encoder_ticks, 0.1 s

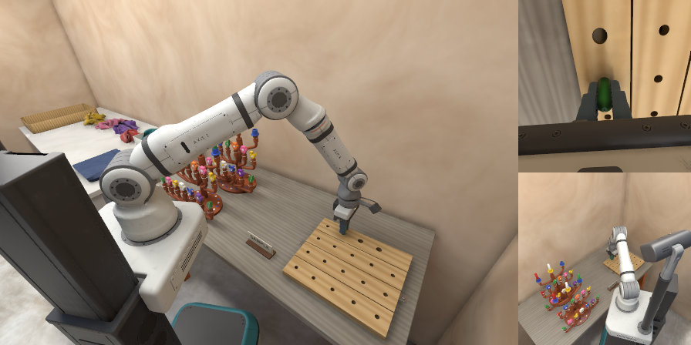R joints 67 62 83 0 34 52, 295 -568 25, 0 -1 -100, -88 48 0, 15. Torso joints 594. Base. Camera -350 -426 667, 82 20 -53, 19 -98 -8
2815,2754,2995,2045,2438,2635,15,594,0,0,2048

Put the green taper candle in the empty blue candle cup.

2814,2730,3006,2045,2451,2636,0,594,0,0,2048
